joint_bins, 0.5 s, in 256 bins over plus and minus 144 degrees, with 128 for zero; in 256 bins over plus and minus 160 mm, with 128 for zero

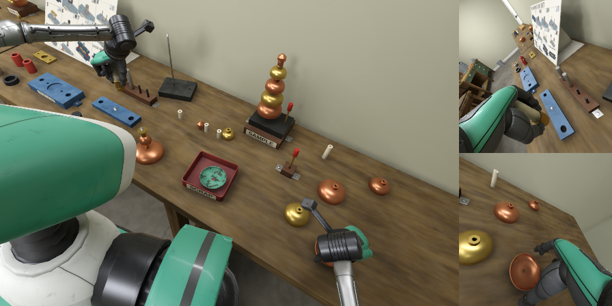R joints 101 132 -100 142 -130 68 -116, 289 -491 52, 0 1 -100, 69 -72 -1, 94, tips 15 -8 124, 24 100 126, 6 102 126, -10 40 66, -21 39 60. L joints 136 31 -128 88 90 -95 117, 571 250 183, 0 0 -100, -29 -96 0, 20, tips 15 -29 124, 23 -64 126, 6 -64 126, -10 -43 56, -22 -42 51. Torso joints 228. Base. Camera -11 -249 717, 61 12 -79, 27 -96 6

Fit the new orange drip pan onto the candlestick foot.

127 126 125 126 124 125 131 250 128 128 128 128 128 128 128 128 128 128 128 128 128 128 128 128 128 128 128 128 128 128 15 128 128 128 128 128 128 128 128 128 128 128 128 128 128 128 128 128 128 128
